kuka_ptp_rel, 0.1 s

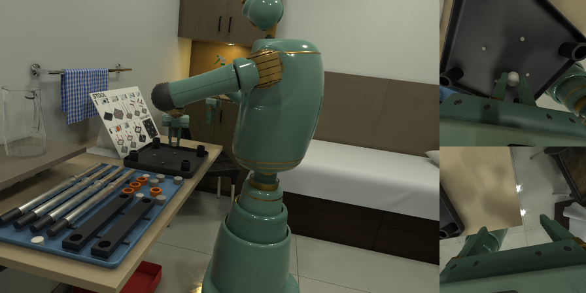R joints 7 45 1 131 159 164 137, 330 -347 899, 0 0 -100, 0 -100 0, 110. L joints 75 15 -91 98 -145 106 -21, 407 10 855, -1 0 -100, -95 -31 1, 24. Torso joints 329. Base. Camera 24 1171 1231, 15 -94 -29, -98 -19 11

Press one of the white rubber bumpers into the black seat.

R: PTP_REL {A1 0.03, A2 0.01, A3 -0.05, A4 0.02, A5 -0.01, A6 0.03, A7 0.03}
L: PTP_REL {A1 -0.21, A2 -3.17, A3 -0.39, A4 -4.32, A5 0.36, A6 -0.94, A7 -1.32}
L: GRIP(0.0)
